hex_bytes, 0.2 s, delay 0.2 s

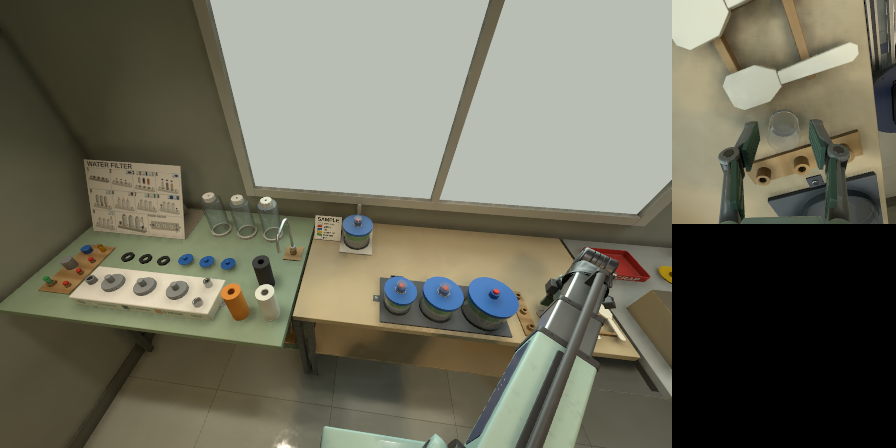R 671 772 436, 0 100 0, -45 0 -89, 54. Base. Camera 801, 0 67 74, 100 0 0

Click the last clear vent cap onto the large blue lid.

800800800800800800C5F800800800
